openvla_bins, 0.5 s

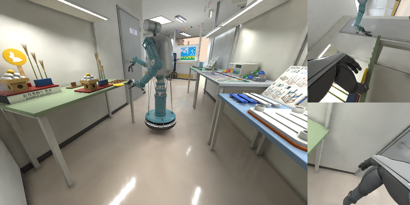R -389 -526 1873, -6 95 29, -67 -26 69, 96, tips 15 -9 124, 21 103 125, 4 103 125. L -293 -201 1318, -78 38 49, 16 89 -44, 44, tips 15 -17 124, 21 -76 125, 4 -76 125. Base. Camera 1036, -1 -93 -37

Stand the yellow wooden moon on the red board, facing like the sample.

128 128 128 128 128 128 255 128 128 128 128 128 128 128 128 128 125 135 121 187 105 135 117 128 128 128 128 128 128 128 128 128 128 128 128
